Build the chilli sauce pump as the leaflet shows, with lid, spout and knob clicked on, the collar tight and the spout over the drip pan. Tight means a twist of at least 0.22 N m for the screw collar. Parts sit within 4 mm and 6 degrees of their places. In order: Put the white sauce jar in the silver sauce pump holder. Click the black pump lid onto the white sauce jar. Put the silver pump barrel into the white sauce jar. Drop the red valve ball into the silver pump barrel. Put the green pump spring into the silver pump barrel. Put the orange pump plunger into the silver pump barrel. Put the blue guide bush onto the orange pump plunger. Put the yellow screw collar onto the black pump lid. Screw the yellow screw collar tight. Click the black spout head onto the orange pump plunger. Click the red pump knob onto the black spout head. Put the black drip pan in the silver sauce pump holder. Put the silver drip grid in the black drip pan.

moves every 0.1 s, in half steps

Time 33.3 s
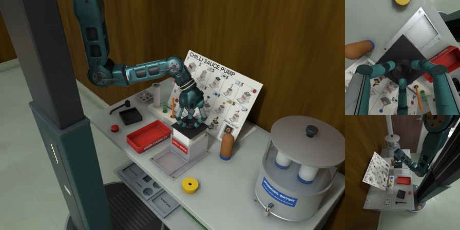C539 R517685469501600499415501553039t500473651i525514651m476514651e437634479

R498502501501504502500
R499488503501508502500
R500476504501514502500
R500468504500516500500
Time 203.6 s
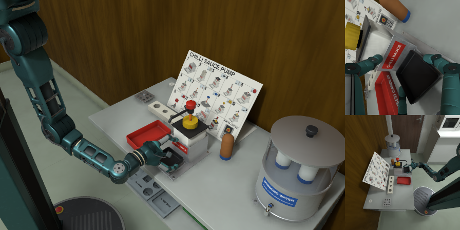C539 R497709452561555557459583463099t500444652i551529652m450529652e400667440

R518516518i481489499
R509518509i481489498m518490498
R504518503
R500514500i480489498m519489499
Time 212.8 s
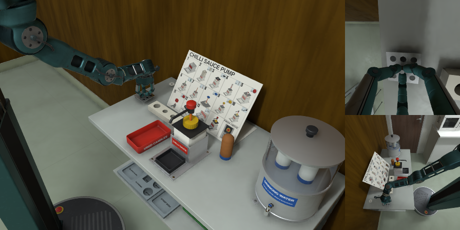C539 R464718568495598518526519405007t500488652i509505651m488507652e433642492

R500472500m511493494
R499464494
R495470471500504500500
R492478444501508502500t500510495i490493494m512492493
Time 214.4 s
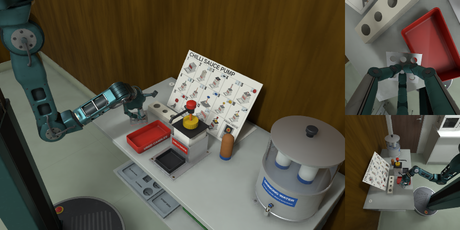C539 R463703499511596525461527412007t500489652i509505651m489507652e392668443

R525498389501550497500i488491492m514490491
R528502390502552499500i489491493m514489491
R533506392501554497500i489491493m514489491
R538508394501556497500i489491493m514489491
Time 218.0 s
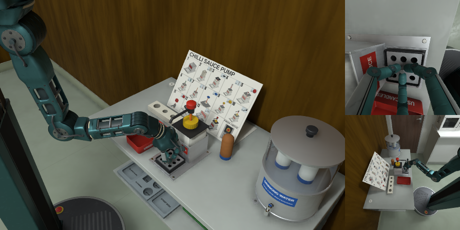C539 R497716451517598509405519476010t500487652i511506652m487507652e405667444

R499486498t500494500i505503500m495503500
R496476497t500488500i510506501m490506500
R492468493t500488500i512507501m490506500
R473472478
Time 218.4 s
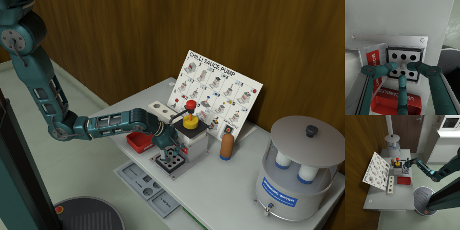C539 R496711451517598509405519476031t500476652i519511652m479512652e404667443

R453478461t500496500
R444484450
R447482448502502499500
R464472451507508492500
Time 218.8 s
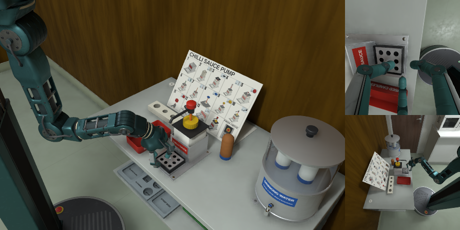C539 R486707441518598510405520477040t500472652i524514653m475514652e396668444

R481458449513518485500
R490442440521526474500
R491430428526532467500
R488424423527536460500
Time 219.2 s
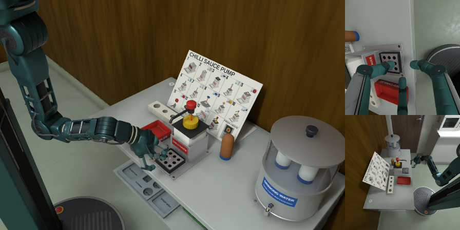C539 R484696429537591518407538497040t500472652i524514653m475514652e389668446

R487424424526538458500
R487424424524536459500
R490426427521534461500
R493436437515528468500
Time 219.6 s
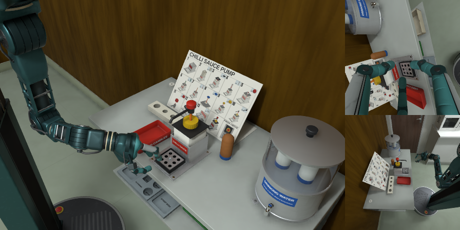C539 R482679414566572520425561527040t500472652i524514653m475514652e386667452

R495450451510522479500
R497470472505512488500
R499490489
hold
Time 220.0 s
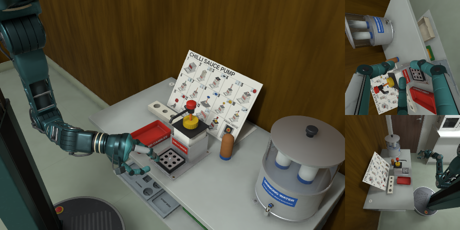C539 R481672407575564516436567538040t500472652i524514653m475514652e387667453

hold
hold
R500500500
hold
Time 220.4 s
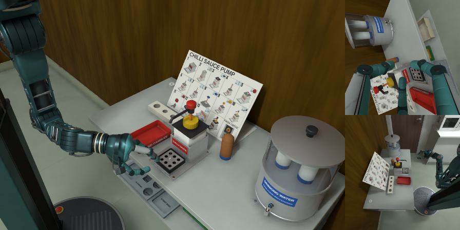C539 R481672407575564516436567537040t500472652i524514653m475514652e387667453

hold
hold
hold
hold
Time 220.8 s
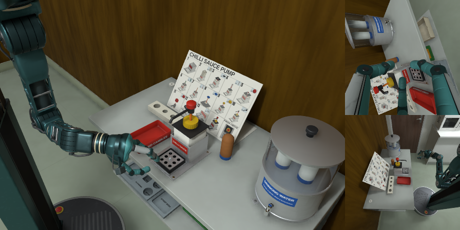C539 R481672407575564516435567537040t500472652i524514653m475514652e387667453

done
